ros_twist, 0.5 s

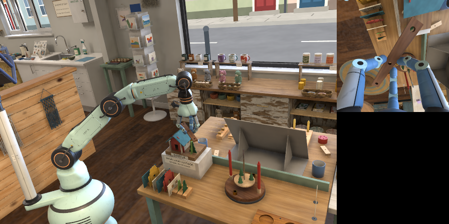R -188 -610 336, 0 1 -100, 1 -100 -1, 24, tips 0 -24 147, 14 10 145, -16 11 145. Base. Camera -1318 -320 987, 89 -16 -42, -24 -96 -14

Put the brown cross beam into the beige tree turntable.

twist: {linear: {x: 0.000, y: 0.000, z: 0.000}, angular: {x: 0.00, y: 0.00, z: 0.00}}
gripper: {position: 0.009}
thumb: {thumb_x: 0.000, thumb_y: 0.000, thumb_z: 0.000}
index: {index_x: 0.000, index_y: 0.000, index_z: 0.000}
middle: {middle_x: 0.000, middle_y: 0.000, middle_z: 0.000}
cmd_vel: {linear: {x: -0.198, y: 0.083}, angular: {z: 0.225}}
